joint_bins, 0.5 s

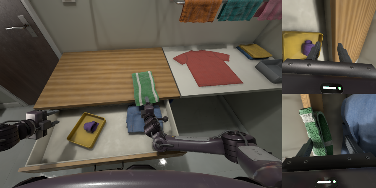R joints 35 27 -97 91 58 -45 -46, 535 -34 755, 93 9 -37, -37 -4 -93, 82. L joints 59 116 -100 128 -6 -9 -8, 391 428 858, 70 -8 -71, 70 -8 71, 45. Torso joints 680. Base. Head 0 52. Camera 128 2 1384, 61 0 -79, 0 -100 0

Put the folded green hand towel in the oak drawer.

132 127 130 127 129 130 125 176 128 128 128 128 128 128 128 105 128 128 128 128 128 128
